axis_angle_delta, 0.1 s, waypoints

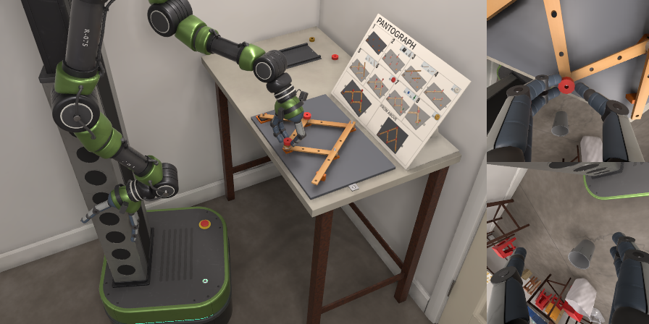R -81 -238 718, -52 -11 -85, 85 -6 -52, 126, tips 0 -75 146, 12 74 147, -12 74 147. L 452 -66 858, 0 0 -100, 69 -73 0, 21, tips 0 19 146, 12 -18 147, -12 -19 146. Base. Camera 290 -1223 1869, 2 73 -69, 100 -6 -4

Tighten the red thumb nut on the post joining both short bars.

right position: 0.0 0.0 0.0; rotation: 0.66 -0.75 0.03 0.4
left position: 0.0 -0.1 0.0; rotation: -0.03 -0.03 1.00 2.9; gripper: 0.3; thumb: 0.0 -0.5 0.0; index: 0.0 0.2 0.0; middle: 0.0 0.2 0.0
base: 0.0 0.0 0.0
